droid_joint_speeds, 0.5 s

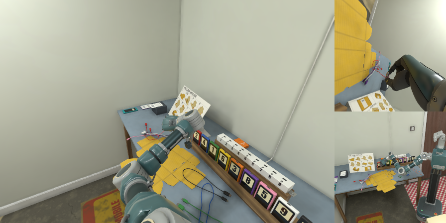R joints 40 43 105 93 5 -102 -134, 116 -776 1026, 1 -74 -68, 100 2 0, 3, tips 15 34 123, 16 60 124, 7 45 62, -10 43 56, -22 42 51. Torso joints 749. Base. Head -84 28. Camera 61 -97 1499, 9 -88 -47, -99 -11 0

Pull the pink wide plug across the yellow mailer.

[0.00, -0.23, 0.20, 0.50, 0.13, -0.16, -0.18, 1.00, 0.000, 0.000, 0.000, 0.000, 0.000, 0.000, 0.000, 0.000, 0.000, 0.000, 0.000, 0.000, 0.000, 0.000, 0.000, 0.001, 0.000, 0.000, 0.000, 0.00, 0.00]
